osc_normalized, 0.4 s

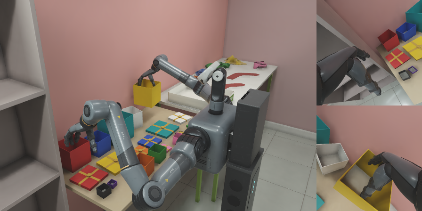R 724 -417 995, -3 -1 -100, 97 24 -3, 96, tips 11 -9 123, 28 97 125, 6 113 124, -19 114 118. L 428 462 1075, 0 0 -100, -100 0 0, 96, tips 17 13 122, 29 -106 123, 6 -107 125, -18 -107 121. Base. Camera -346 1114 1698, 49 -77 -42, -84 -54 1

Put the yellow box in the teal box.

[-0.024, 0.522, 0.230, 0.000, 0.012, -0.045, -1.00, 0.000, 0.000, 0.000, 0.000, 0.000, 0.000, 0.000, 0.000, 0.000, 0.000, 0.000, 0.000, 0.000, 0.000, 0.000, 0.000, 0.000, 0.000, -1.00, 0.000, 0.000, 0.000, 0.000, 0.000, 0.000, 0.000, 0.000, 0.000, 0.000, 0.000, 0.000, 0.000, 0.000, 0.000]
